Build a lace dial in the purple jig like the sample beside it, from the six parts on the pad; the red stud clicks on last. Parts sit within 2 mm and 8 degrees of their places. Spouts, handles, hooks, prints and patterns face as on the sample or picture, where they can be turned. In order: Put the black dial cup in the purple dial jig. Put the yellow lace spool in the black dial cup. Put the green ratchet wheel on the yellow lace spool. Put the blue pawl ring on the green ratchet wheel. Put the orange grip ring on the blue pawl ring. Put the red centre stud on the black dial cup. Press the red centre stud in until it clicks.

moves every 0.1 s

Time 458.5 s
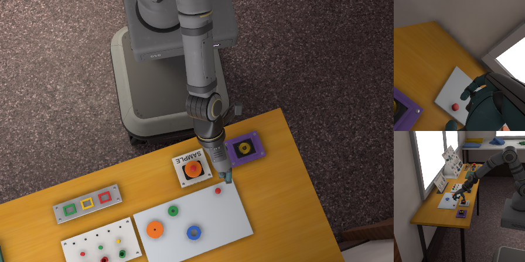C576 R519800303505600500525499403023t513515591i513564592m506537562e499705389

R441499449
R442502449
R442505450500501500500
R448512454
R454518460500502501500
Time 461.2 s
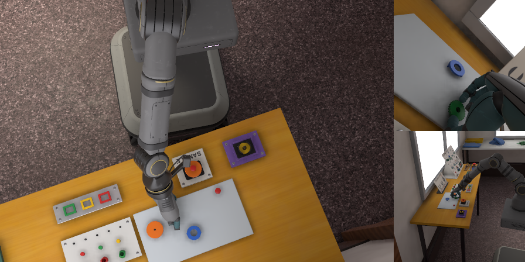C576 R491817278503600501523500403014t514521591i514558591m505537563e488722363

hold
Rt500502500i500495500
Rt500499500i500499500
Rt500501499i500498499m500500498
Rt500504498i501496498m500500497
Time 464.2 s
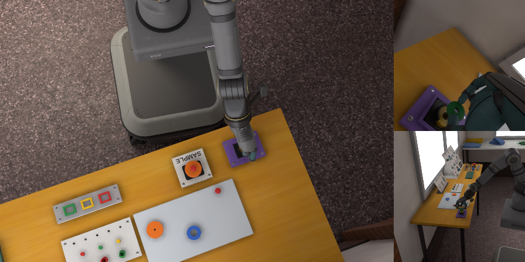C576 R537807318503600501526500404011t515522591i515555592m505538553e508705395

hold
hold
R499501500502500496500
R498502500503500492500
R498502499503500491500
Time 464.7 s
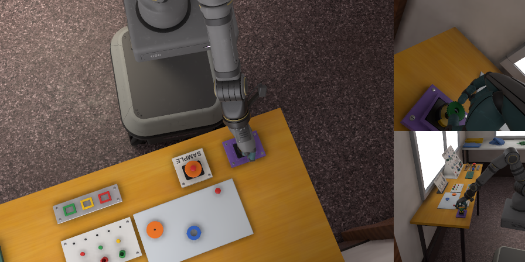C576 R537807318507600503526501404011t514522591i515555592m505538553e505705393

R499501499
R500503499
R500507500
R499510500
R499511500
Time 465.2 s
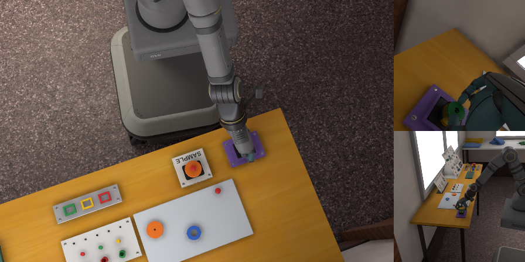C576 R537810318511599504526501404011t514522591i515555592m505538553e499705388

R499510499
R500508499
R500506499
hold
hold
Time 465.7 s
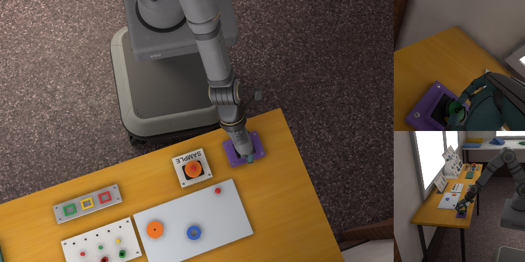C576 R537812318511599504526501404011t514522591i515555592m505538553e498706385

hold
hold
R499501500500500499500t500502499i500497499
R499501500500500498500t500501500i500499500
R499500500t500499500i500501500
R499498499t500498500i500502500
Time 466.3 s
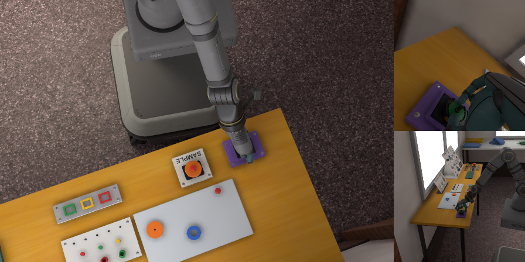C576 R537812318512599503526500404012t514522591i515555592m505538553e496706384

R499491499500501499500t500497500i500503500
R497483496500504499500t499496500i499505500m500500501
R493479490500511498500t499491500i499509500m500499505
R487479481499518497500t498492500i498509500
R481483471499523496500i499507500m500500505
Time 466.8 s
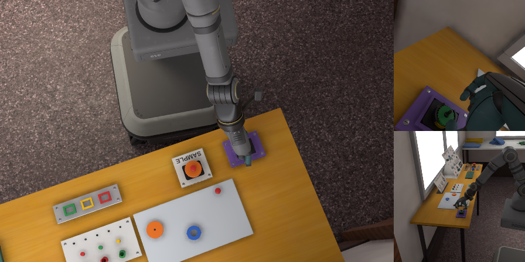C576 R535807316515599502518500402024t513514591i514564592m505537556e499705389

R476487463498525495500t500497500m500500505
R472491458498526495500m500500505
R469494455498527496500e537519494
R468497454498527496500e541524491
R468498453497527496500e543530489
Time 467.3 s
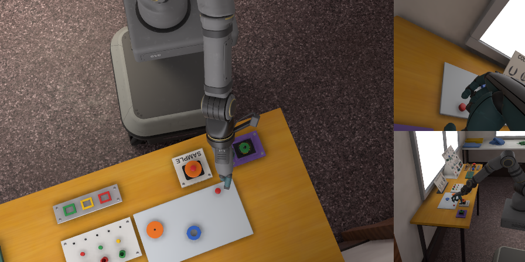C576 R525804300520598495484498401029t513511591i513568592m505537562e512709389

R469498453497526496500e541535485
R469499453497526496500
R469500453497526496500
R469501454498527496500
R470503455498527496500
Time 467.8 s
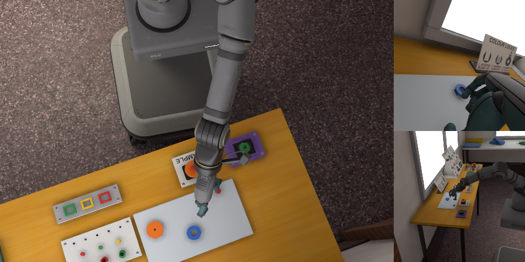C576 R514804282522596485451497413029t513511591i513568592m505537562e526725382

R472505458498527496500
R476508464498526496500
R479511470497526496500
R485514478497527496500
R489516485498526496500
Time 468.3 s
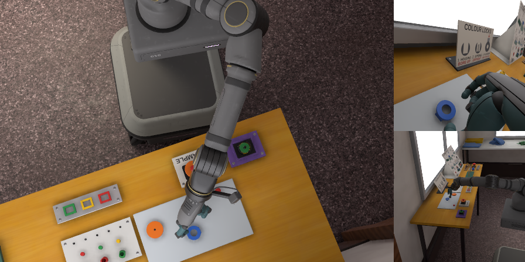C576 R505807268520595475424499435029t513511591i513568592m505537562e531744373

R494512492498519497500
hold
hold
hold
hold
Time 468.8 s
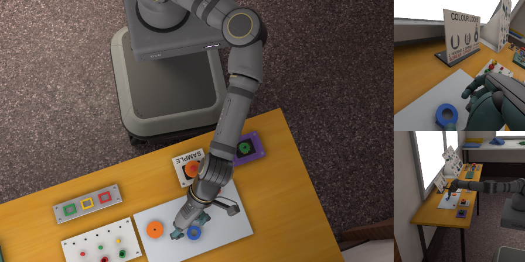C576 R503810266518594470414500449029t513511591i513568592m505537562e532751371

R499500500
R499501500
R501505497500501500500
R502510495
R503514494
R502516494501501500500
R501514496
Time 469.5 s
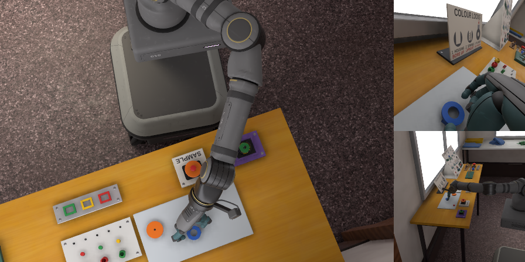C576 R504813264518594470414500450029t513511591i513568592m505537562e531754369

R501511497
R500507499
hold
hold
hold
Rt500506500i500495500
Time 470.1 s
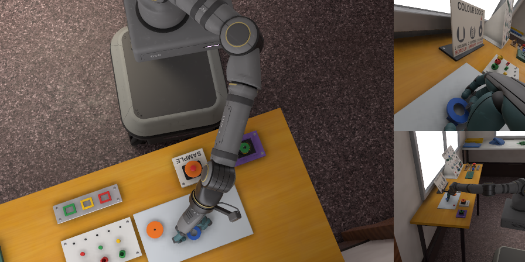C576 R504816264517594471413500450029t513511591i513568592m505537562e531756369

hold
hold
Ri501495500
Ri501495500
Ri500497500
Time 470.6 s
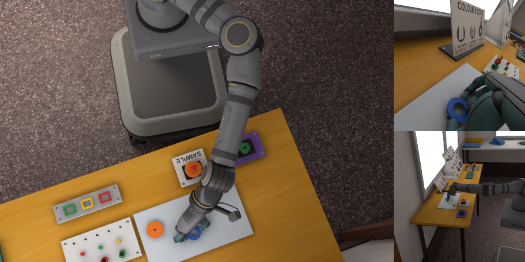C576 R504816264517594471413500450020t513516591i514561592m505537562e531756369

Rt500499499i500499499m500500499
Rt500500499m500500497
R500497500t500503499i500497499
R499492500m500500497
R500484501500496500500m500500497
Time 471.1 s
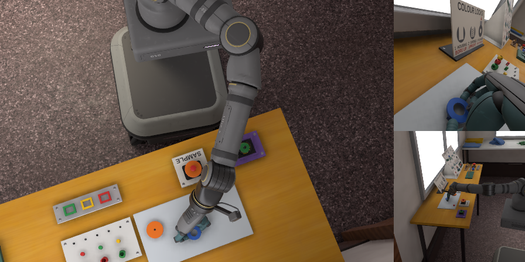C576 R504816264517594471413500450019t513516590i514560591m505537559e531756369

R501478503500489500500
R504475508500482500500e500465511
R508475516500478500500
R513478524500476500500
R518482532500475500500
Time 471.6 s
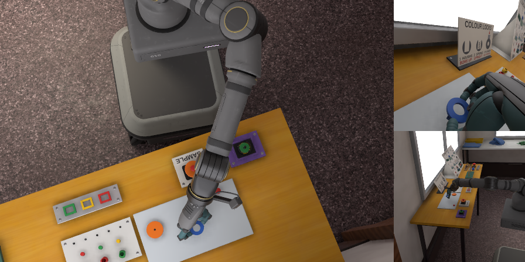C576 R507807268523594475426500433019t513517590i514560591m505537557e531743373

R522487537500474500500
R524492541500474500500
R525495543501473500500
R525498544501473500500
R526499544501473500500
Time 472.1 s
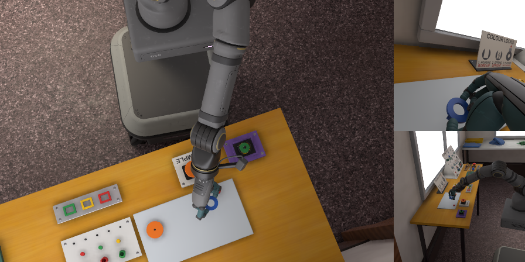C576 R516804283531594484452500412019t513517590i514560591m505537557e520720381

R526499543500474500500
R526497540500475501500
R523496536500477501500e458478508
R521497533500479501500e482487513
R520499533500479500500
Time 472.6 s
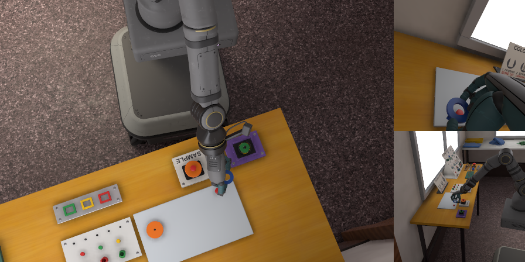C576 R525803298533594494482501402019t513517590i514560591m505537557e501707384

R522501535500477500500
R522503537500476500500
R521505536500475500500
R519506533500474500500
R517508528500474500500
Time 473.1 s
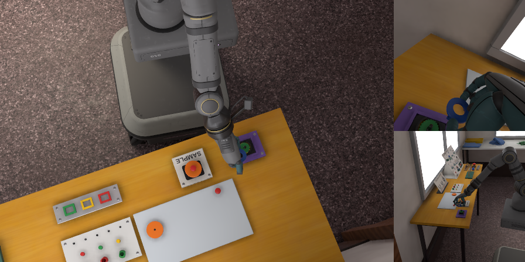C576 R534805312533594505513500401019t513517590i514560591m505537557e501705389

R513510521500475499500
R509512514501477500500
R505511507501483500500
R502508503501489500500
R500504501
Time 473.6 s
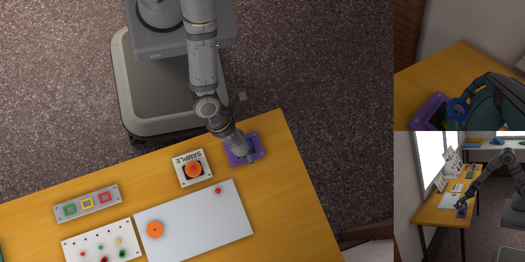C576 R538808318531594514539501408019t513517590i514560591m505537557e502707386

hold
hold
hold
R500500499499500498500
R500501499499499497500
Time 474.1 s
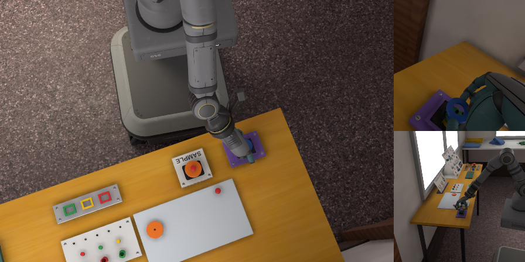C576 R538809318531594514541500409019t513517590i514560591m505537557e502707386

R499503499
R499505500
R499507500
R499509500
R499508499
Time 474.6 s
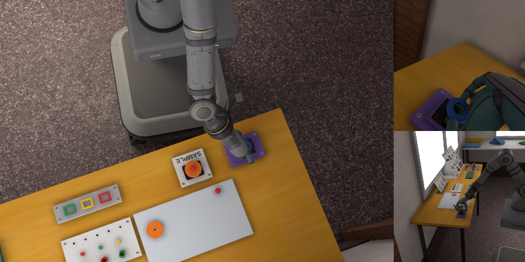C576 R538811318533593514542499409019t513517590i514560591m505537557e503708384

R499507499
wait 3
R500500500
hold
hold
R500500500499500501500t501501500
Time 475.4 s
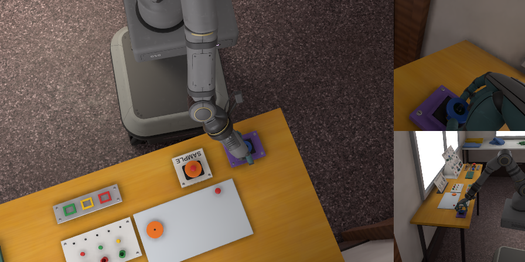C576 R538813318533593514542499409019t513517590i514560591m505537557e504709383

Rt500501500i500499500
R499499500499500502500t500499500i500501500
R499497500t499498500
R499489499t499497500i500502500
R497479497500501500500t499497500i499503500
